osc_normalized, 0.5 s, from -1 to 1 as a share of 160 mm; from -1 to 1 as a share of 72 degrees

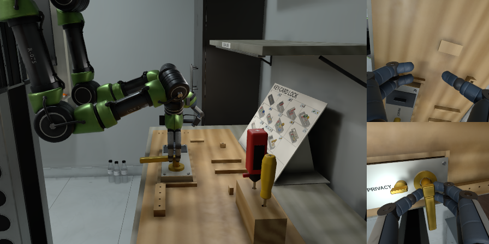R 459 -125 89, -1 -19 -98, 1 -98 19, 14, tips 0 -15 143, 12 17 146, -12 16 146. L 517 187 93, 0 0 -100, 99 16 0, 46, tips 0 32 129, 12 -31 131, -12 -31 131. Base. Camera 439 -1056 465, 5 96 -27, 100 -5 0

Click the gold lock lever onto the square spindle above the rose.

[0.021, 0.010, 0.113, 0.000, 0.000, 0.000, 0.66, 0.000, -0.223, 0.122, 0.000, 0.199, 0.084, 0.000, 0.192, 0.083, 0.003, -0.003, -0.001, 0.000, 0.000, 0.000, 0.27, 0.000, 0.000, 0.000, 0.000, 0.000, 0.000, 0.000, 0.000, 0.000, 0.000, 0.000, 0.000]
